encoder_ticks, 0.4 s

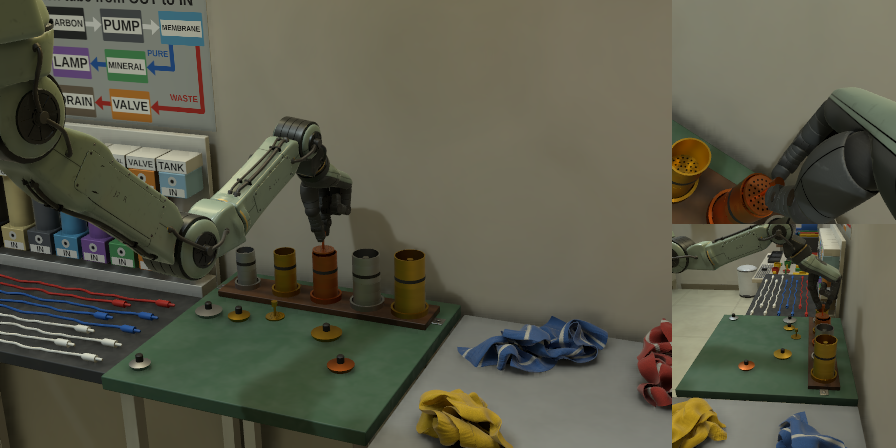R joints -8 41 70 5 -72 -7, 822 138 162, 3 1 -100, 97 26 3, 0, tips 19 41 148, 22 66 151, 8 54 76, -14 52 67. Torso joints 672. Base. Camera -595 -1107 895, 71 61 -36, 64 -77 -4
1959,2511,2843,2102,1230,1967,0,19,41,148,22,66,151,8,54,76,-14,52,67,672,0,0,2048

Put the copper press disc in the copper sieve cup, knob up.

1959,2513,2834,2101,1239,1967,0,20,53,145,24,53,146,8,53,76,-14,52,67,672,0,0,2048
